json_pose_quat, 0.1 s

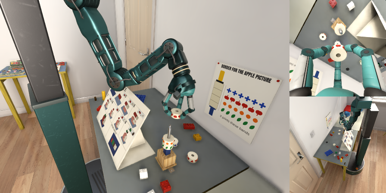R 266 -366 985, -1 3 -100, 3 100 3, 42, tips 0 -27 152, 26 15 152, -26 15 152. Base. Camera -137 -653 1304, 56 69 -47, 78 -62 2
{"arm": {"position": [0.266, -0.366, 0.985], "rotation": [0.006, -0.017, -1.000, -0.013], "gripper": 0.042, "thumb": [0.000, -0.027, 0.152], "index": [0.026, 0.015, 0.152], "middle": [-0.026, 0.015, 0.152]}, "base": [0.000, 0.000, 0.000]}

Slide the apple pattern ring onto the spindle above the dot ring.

{"arm": {"position": [0.230, -0.377, 0.985], "rotation": [0.001, 0.001, -1.000, 0.000], "gripper": 0.027, "thumb": [0.000, -0.012, 0.146], "index": [0.005, 0.004, 0.143], "middle": [-0.007, 0.004, 0.143]}}
